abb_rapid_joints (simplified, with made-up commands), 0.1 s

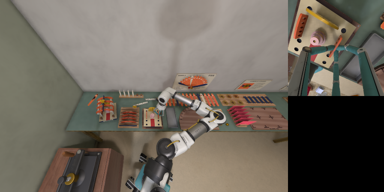R joints 90 127 -83 122 -85 87 -35, 220 -527 66, 2 2 -100, -86 -51 -2, 0, tips 0 -9 199, 5 3 198, -4 3 199. Torso joints 249. Base. Head -59 53. Camera 125 -75 964, 31 -51 -80, -86 -51 0
MoveAbsJ [90.0,126.6,-83.1,121.5,-85.0,87.3,-35.4], v10, fine, tool0;
g_MoveTo 0.1;
Set_thumb [0.0,-9.2,198.8];
Set_index [4.5,2.9,198.2];
Set_middle [-3.9,2.8,198.7];
Set_torso [249.1];
Set_base [0.0,0.0,0.0];
Set_head [-59.3,53.0];

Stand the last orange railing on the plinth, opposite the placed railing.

MoveAbsJ [89.8,126.6,-84.1,121.5,-85.5,86.3,-35.4], v40, fine, tool0;
g_MoveTo 22.4;
Set_thumb [-1.0,10.3,191.4];
Set_index [-14.5,-12.1,188.2];
Set_middle [16.1,-16.2,186.7];
Set_base [-0.1,0.1,0.0];
Set_head [-59.2,53.0];
